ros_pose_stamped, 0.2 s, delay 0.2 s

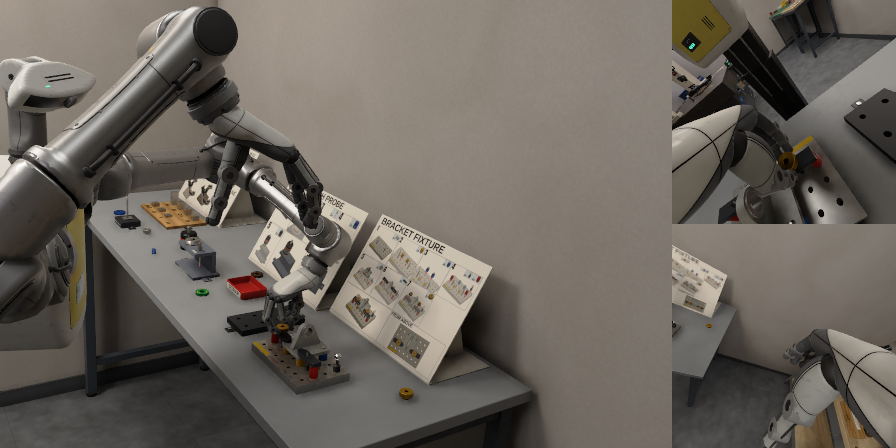R 400 -397 540, 0 0 -100, 100 0 0, 104, tips 9 -10 133, 25 112 135, 7 113 135, -11 113 131. L 550 204 76, -1 -1 -100, 95 31 -1, 22, tips 15 -31 134, 25 -70 135, 6 -68 135, -12 -47 60. Base. Camera 275 -1264 815, 24 92 -31, 97 -23 7
right_pose: {position: {x: 0.4002, y: -0.3974, z: 0.5403}, orientation: {x: -0.707, y: -0.707, z: 0.000, w: 0.002}}
right_gripper: {position: 0.1037}
right_thumb: {thumb_x: 0.0088, thumb_y: -0.0100, thumb_z: 0.1331}
right_index: {index_x: 0.0249, index_y: 0.1123, index_z: 0.1349}
right_middle: {middle_x: 0.0065, middle_y: 0.1127, middle_z: 0.1353}
right_ring: {ring_x: -0.0114, ring_y: 0.1131, ring_z: 0.1313}
left_pose: {position: {x: 0.5500, y: 0.2039, z: 0.0756}, orientation: {x: 0.589, y: 0.808, z: -0.006, w: 0.002}}
left_gripper: {position: 0.0217}
left_thumb: {thumb_x: 0.0153, thumb_y: -0.0310, thumb_z: 0.1341}
left_index: {index_x: 0.0253, index_y: -0.0697, index_z: 0.1347}
left_middle: {middle_x: 0.0063, middle_y: -0.0681, middle_z: 0.1350}
left_ring: {ring_x: -0.0115, ring_y: -0.0468, ring_z: 0.0602}
base: {forward: 0.0000, left: 0.0000, turn_left: 0.000}

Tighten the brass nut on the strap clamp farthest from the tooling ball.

right_pose: {position: {x: 0.3995, y: -0.3965, z: 0.5408}, orientation: {x: -0.707, y: -0.707, z: 0.000, w: 0.002}}
right_thumb: {thumb_x: 0.0088, thumb_y: -0.0099, thumb_z: 0.1331}
left_pose: {position: {x: 0.5497, y: 0.2049, z: 0.0760}, orientation: {x: 0.647, y: 0.762, z: 0.002, w: -0.004}}
left_gripper: {position: 0.0069}
left_thumb: {thumb_x: 0.0155, thumb_y: -0.0477, thumb_z: 0.1291}
left_index: {index_x: 0.0241, index_y: -0.0621, index_z: 0.1324}
left_middle: {middle_x: 0.0066, middle_y: -0.0617, middle_z: 0.1322}
left_ring: {ring_x: -0.0116, ring_y: -0.0469, ring_z: 0.0602}
base: {forward: 0.0001, left: -0.0001, turn_left: 0.000}
